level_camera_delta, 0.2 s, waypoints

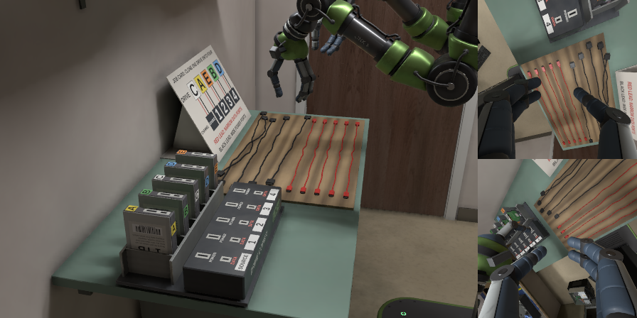R 212 316 1355, -33 93 -18, 71 37 60, 32, tips 0 -25 145, 12 24 147, -12 24 147. L 123 408 1251, 1 100 -6, -76 5 65, 50, tips 0 34 146, 12 -33 147, -12 -33 147. Base. Camera 690, -1 43 90, 100 2 0

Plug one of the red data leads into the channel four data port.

R500511500500500500501t500500501i500501500m500501500 L500511500500500500501t500500500i500500500m500500500 B500500500
